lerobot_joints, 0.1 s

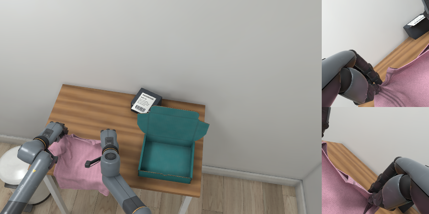R joints 66 19 -83 53 4 -25 86, 771 70 87, 41 16 -90, 84 33 44, 0, tips 16 39 124, 24 50 125, 6 51 126, -13 47 121. L joints 24 16 -6 81 10 -41 10, 744 262 85, 43 -4 -90, -90 7 -44, 0, tips 15 -47 120, 24 -56 125, 6 -53 124, -13 -48 121. Torso joints 636. Base. Camera 122 -246 1323, 58 9 -81, 25 -97 8
{"right_j1.pos": 66.4, "right_j2.pos": 19.0, "right_j3.pos": -83.1, "right_j4.pos": 53.3, "right_j5.pos": 4.4, "right_j6.pos": -25.0, "right_j7.pos": 86.0, "right_grip.pos": 0, "right_thumb_x.pos": 15.6, "right_thumb_y.pos": 38.7, "right_thumb_z.pos": 124.4, "right_index_x.pos": 23.7, "right_index_y.pos": 50.1, "right_index_z.pos": 124.8, "right_middle_x.pos": 5.6, "right_middle_y.pos": 51.3, "right_middle_z.pos": 125.5, "right_ring_x.pos": -12.6, "right_ring_y.pos": 47.3, "right_ring_z.pos": 120.8, "left_j1.pos": 24.1, "left_j2.pos": 15.7, "left_j3.pos": -6.1, "left_j4.pos": 81.4, "left_j5.pos": 10.1, "left_j6.pos": -40.5, "left_j7.pos": 9.6, "left_grip.pos": 0, "left_thumb_x.pos": 14.6, "left_thumb_y.pos": -47.4, "left_thumb_z.pos": 119.9, "left_index_x.pos": 24.3, "left_index_y.pos": -56.1, "left_index_z.pos": 125.1, "left_middle_x.pos": 5.6, "left_middle_y.pos": -52.6, "left_middle_z.pos": 124.0, "left_ring_x.pos": -12.7, "left_ring_y.pos": -48.2, "left_ring_z.pos": 121.2, "t1.pos": 635.8, "forward.pos": 0.0, "left.pos": 0.0, "turn_left.pos": 0.0}

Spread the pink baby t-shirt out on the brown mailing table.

{"right_j1.pos": 65.8, "right_j2.pos": 20.1, "right_j3.pos": -82.8, "right_j4.pos": 55.9, "right_j5.pos": 3.6, "right_j6.pos": -26.4, "right_j7.pos": 86.2, "right_grip.pos": 0, "right_thumb_x.pos": 20.6, "right_thumb_y.pos": 70.5, "right_thumb_z.pos": 109.9, "right_index_x.pos": 21.9, "right_index_y.pos": 31.2, "right_index_z.pos": 116.4, "right_middle_x.pos": 5.6, "right_middle_y.pos": 40.6, "right_middle_z.pos": 120.2, "right_ring_x.pos": -13.1, "right_ring_y.pos": 48.0, "right_ring_z.pos": 120.8, "left_j1.pos": 22.9, "left_j2.pos": 15.7, "left_j3.pos": -6.1, "left_j4.pos": 83.3, "left_j5.pos": 9.9, "left_j6.pos": -41.2, "left_j7.pos": 9.7, "left_grip.pos": 0, "left_thumb_x.pos": 20.0, "left_thumb_y.pos": -64.7, "left_thumb_z.pos": 111.1, "left_index_x.pos": 22.5, "left_index_y.pos": -38.0, "left_index_z.pos": 117.2, "left_middle_x.pos": 5.6, "left_middle_y.pos": -46.7, "left_middle_z.pos": 121.1, "left_ring_x.pos": -12.7, "left_ring_y.pos": -48.2, "left_ring_z.pos": 121.2, "t1.pos": 635.8, "forward.pos": 5.0, "left.pos": 0.0, "turn_left.pos": 0.0}
